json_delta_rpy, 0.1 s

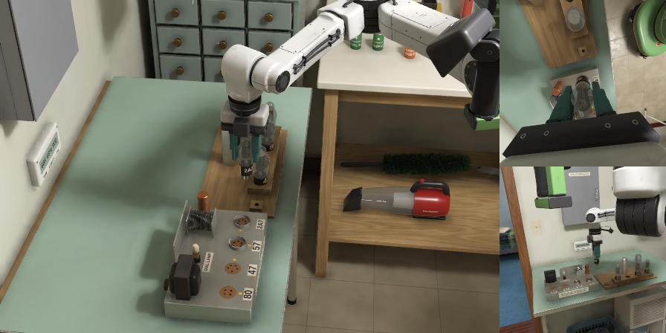R 793 -177 205, 0 0 -100, -95 32 0, 36. Base. Camera 943 1233 1270, -9 -79 -61, -99 12 -1

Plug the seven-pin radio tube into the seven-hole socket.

{"arm": {"position": {"x": 2.7, "y": 7.1, "z": -2.8}, "rotation": {"roll": -0.1, "pitch": 0.1, "yaw": 4.0}, "grip": 0.00}}
